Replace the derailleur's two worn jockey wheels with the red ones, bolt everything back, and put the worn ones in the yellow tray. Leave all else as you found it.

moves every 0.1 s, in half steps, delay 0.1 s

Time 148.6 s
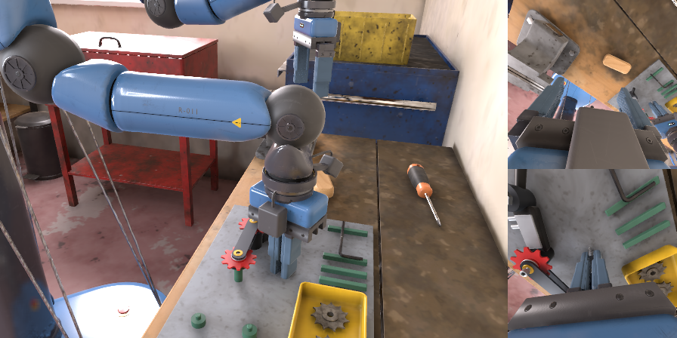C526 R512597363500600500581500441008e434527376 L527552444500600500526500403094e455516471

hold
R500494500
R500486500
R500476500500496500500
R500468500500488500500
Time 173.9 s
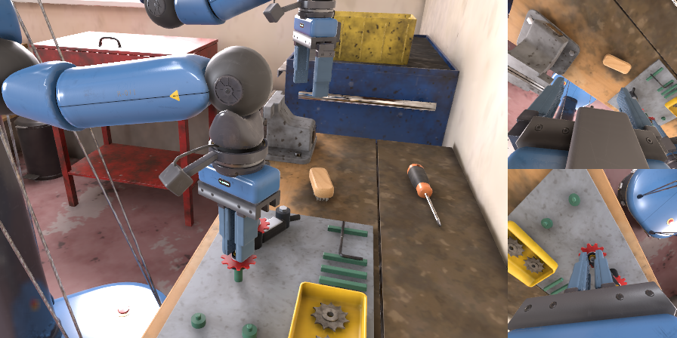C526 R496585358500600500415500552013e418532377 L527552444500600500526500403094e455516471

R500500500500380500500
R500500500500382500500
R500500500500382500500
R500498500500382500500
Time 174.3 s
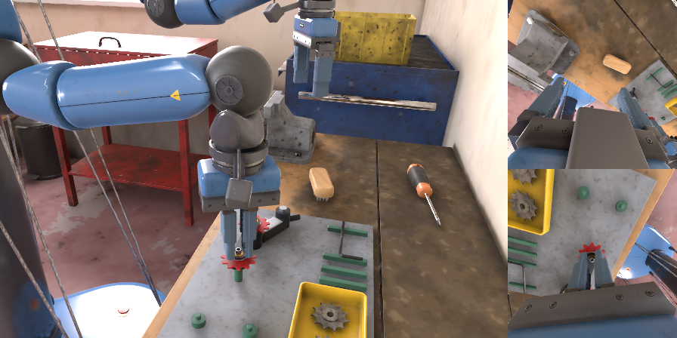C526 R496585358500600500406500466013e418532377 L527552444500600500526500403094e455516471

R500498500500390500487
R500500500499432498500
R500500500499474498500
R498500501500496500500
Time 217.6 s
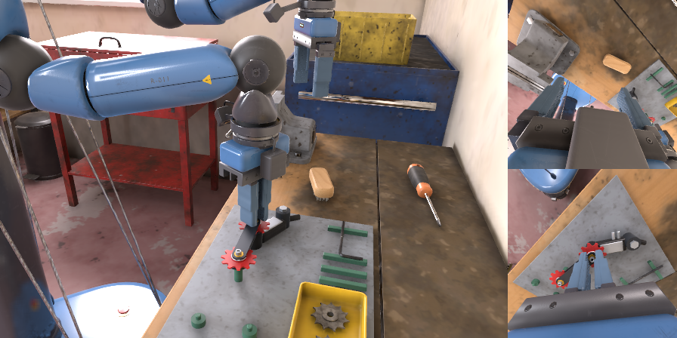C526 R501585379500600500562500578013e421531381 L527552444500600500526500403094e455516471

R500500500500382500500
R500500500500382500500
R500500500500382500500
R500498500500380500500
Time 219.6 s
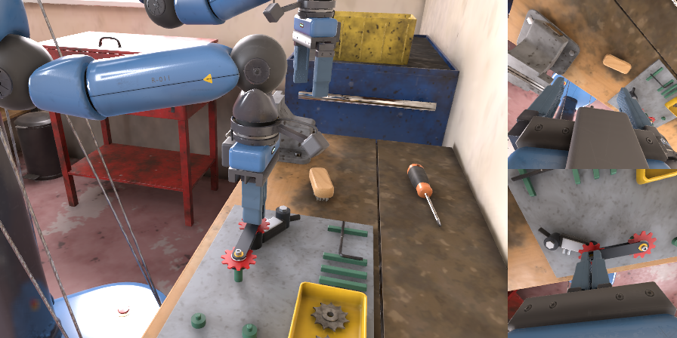C526 R501585379500600500468500405007e421531381 L527552444500600500526500403094e455516471

R500500500500614500500
R500500500500618500500
R500500500500618500500
R500500500500620500500
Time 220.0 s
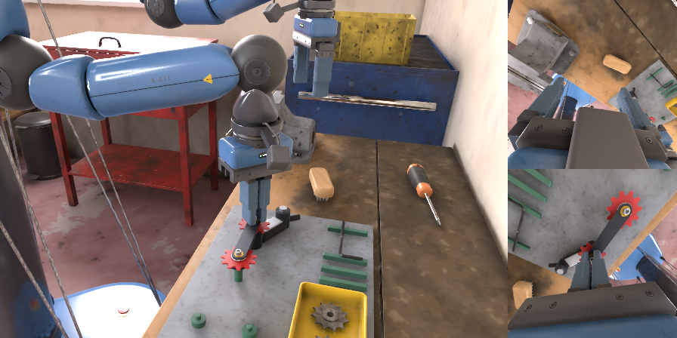C526 R501585379500600500408500462007e421531381 L527552444500600500526500403094e455516471

R500500500500618500500
R500500500498618501500
R500500500498620501500
R500500500500618500500
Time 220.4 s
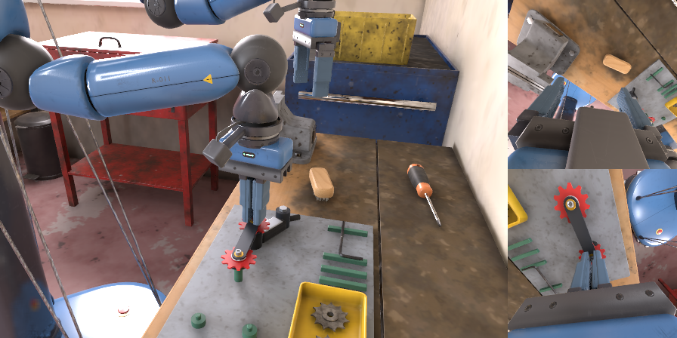C526 R501585379500600500413500549007e421531381 L527552444500600500526500403094e455516471

R500500500500618500500
R500500500500618500500
R500500500500620500500
R500500500500620500500
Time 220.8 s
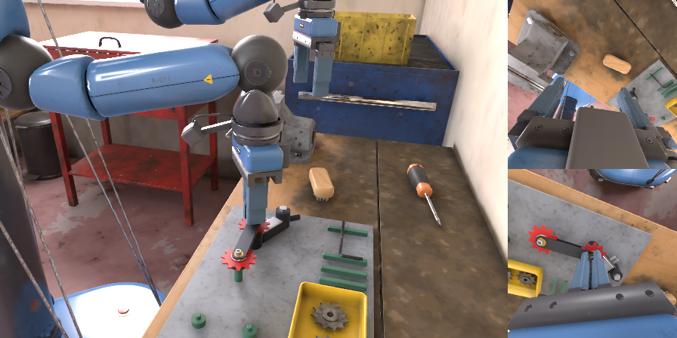C526 R501585379500600500483500599007e421531381 L527552444500600500526500403094e455516471

R500500500500618500500
R500500500500618500500
R500500500499618498500
R500500500499618498500
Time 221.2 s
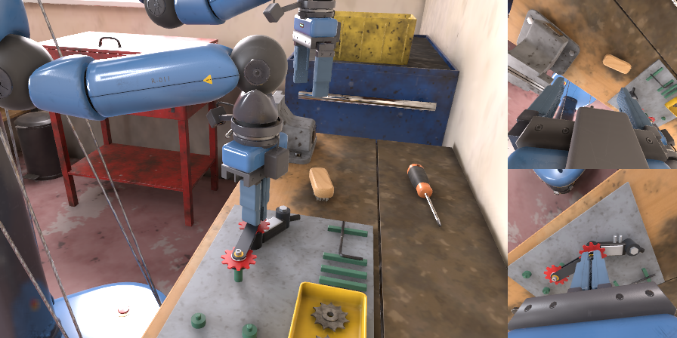C526 R501585379500600500567500574007e421531381 L527552444500600500526500403094e455516471

R500500500500618500500
R500500500500618500500
R500500500500618500500
R500500500500620500500
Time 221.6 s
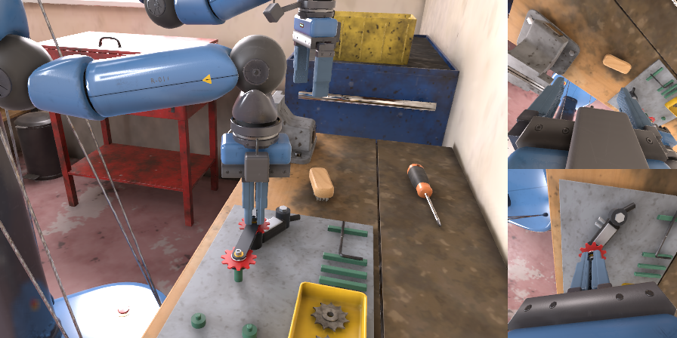C526 R501585379500600500600500495007e421531381 L527552444500600500526500403094e455516471

R500500500500620500500
R500500500500618500500
R500500500500618500500
R500500500500610500510
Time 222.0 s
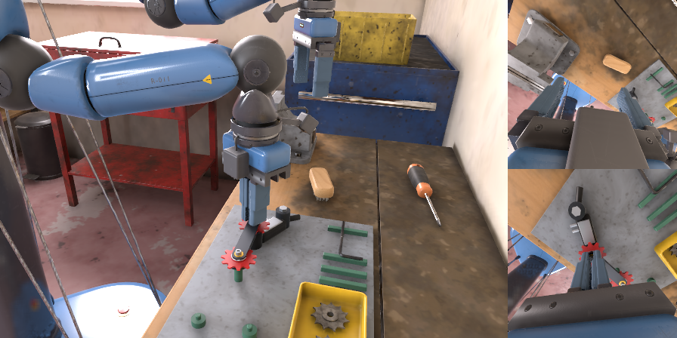C526 R501585379500600500558500418007e421531381 L527552444500600500526500403094e455516471

R500500500500568500506
R500500500500524500500
hold
hold
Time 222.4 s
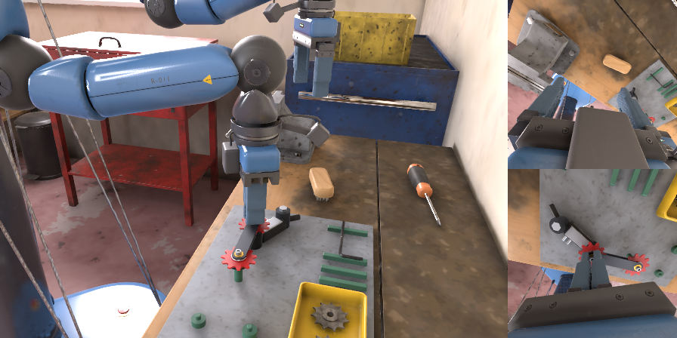C526 R501585379500600500519500402011e421531381 L527552444500600500526500403094e455516471

hold
hold
hold
hold
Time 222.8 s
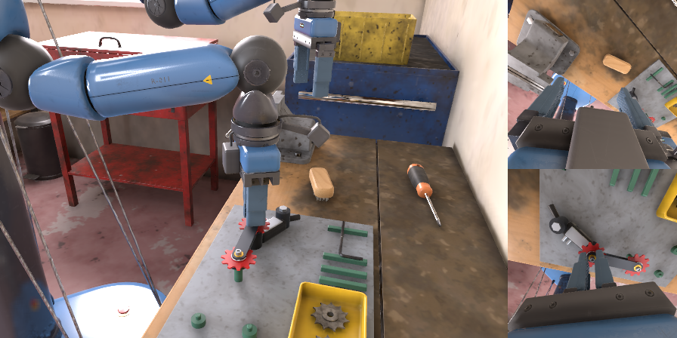C526 R501586379500600500520500402013e421531381 L527552444500600500526500403094e455516471

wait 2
R500500500500452500500
R500500500500402500500
R500498500500382500500
R500498500500382500500
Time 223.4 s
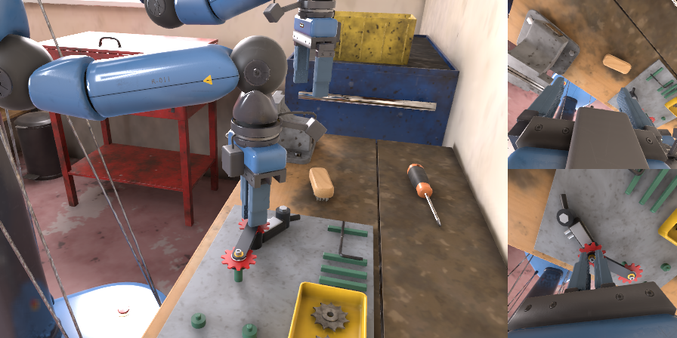C526 R501586379500600500553500415013e421531381 L527552444500600500526500403094e455516471

R500500500500382500500
R498500501500380500500
R498500501500382500500
R500500500500382500500
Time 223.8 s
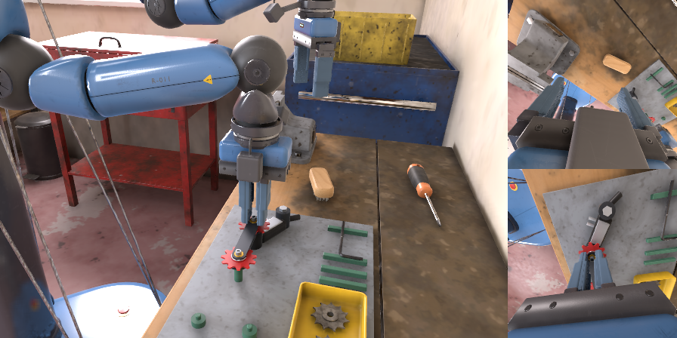C526 R501586379500600500599500489013e421531381 L527552444500600500526500403094e455516471

R500498500500380500500
R500498500500380500500
R500500500501382502500
R500500500501382502500
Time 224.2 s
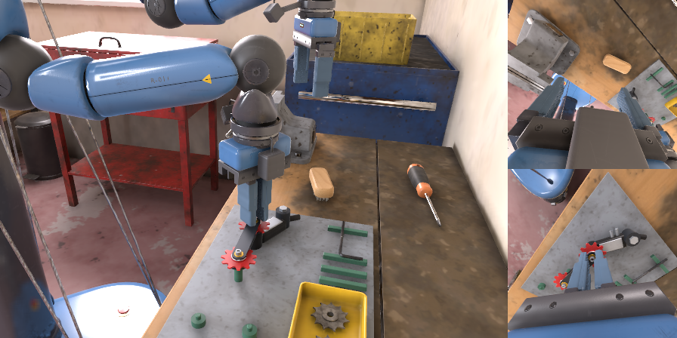C526 R501585379500600500571500571013e421531381 L527552444500600500526500403094e455516471

R500498500500382500500
R498500501500382500500
R498500501500382500500
R500498500500382500500
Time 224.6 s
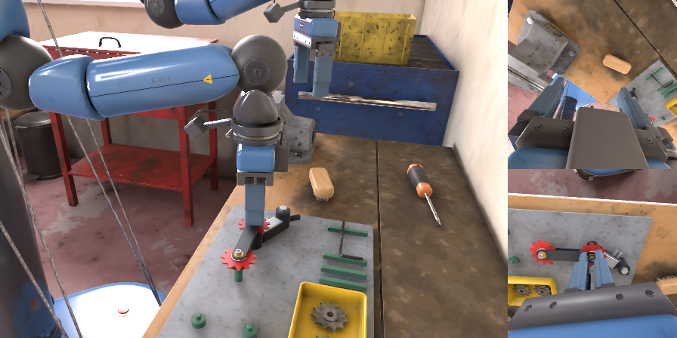C526 R501585379500600500489500599013e421531381 L527552444500600500526500403094e455516471

R500498500500382500500
R500500500500382500500
R500500500500382500500
R500500500500380500500
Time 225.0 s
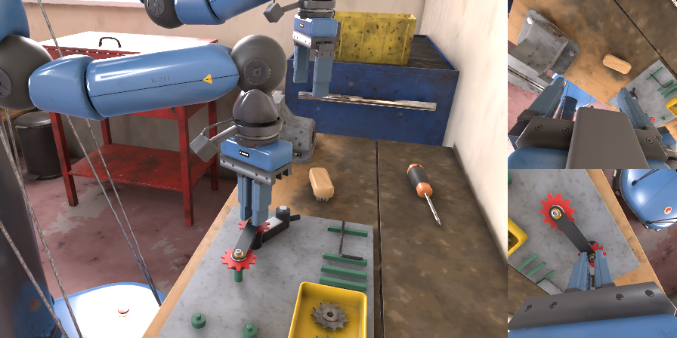C526 R501585379500600500416500554013e421531381 L527552444500600500526500403094e455516471

R500498500500380500500
R499498498500382500500
R499500498500382500500
R500500500500382500500
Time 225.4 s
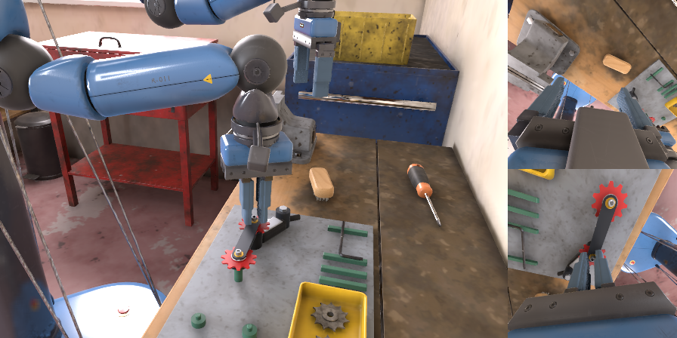C526 R501585379500600500406500467013e421531381 L527552444500600500526500403094e455516471

R500500500500382500500
R500498500500390500487
R498500501500430500500
hold
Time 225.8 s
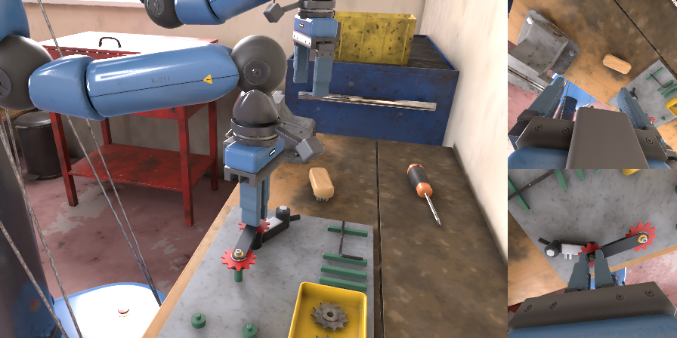C526 R501585379500600500464500407013e421531381 L527552444500600500526500403094e455516471

R500500500500496500500
R500498500
hold
R500498500500510500500
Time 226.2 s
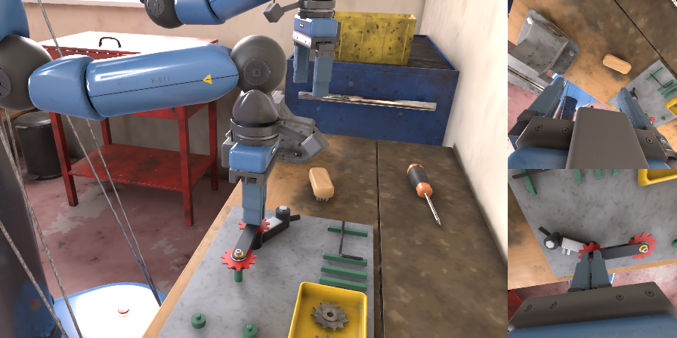C526 R501585379500600500475500403007e421531381 L527552444500600500526500403094e455516471

R500498500500550500500
R500498500500594500500
R500498500500614500500
R500498500500618500500
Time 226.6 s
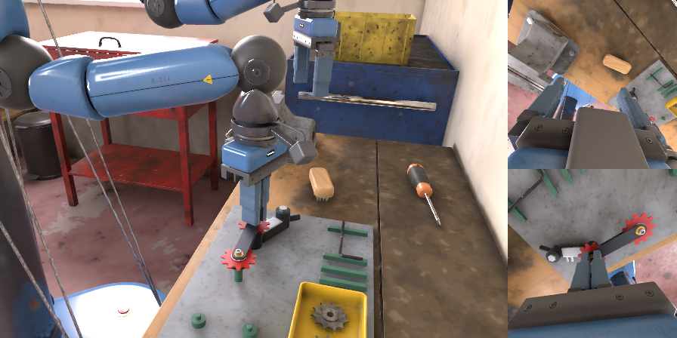C526 R501585379500600500433500426007e421531381 L527552444500600500526500403094e455516471

R500498500500620500500
R500498500500618500500
R500498500500618500500
R500498500498618501500
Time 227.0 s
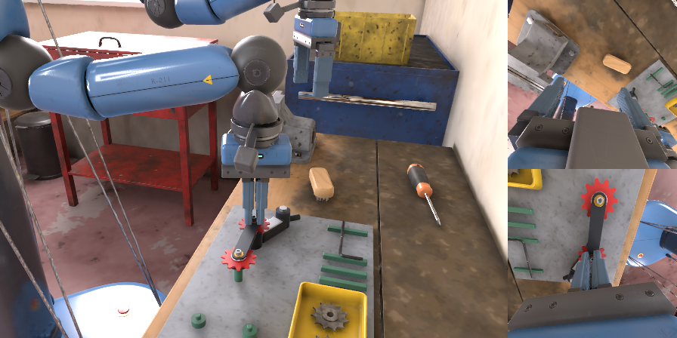C526 R501585379500600500400500506007e421531381 L527552444500600500526500403094e455516471

R500498500498618501500
R500498500500620500500
R500498500500620500500
R500498500500618500500
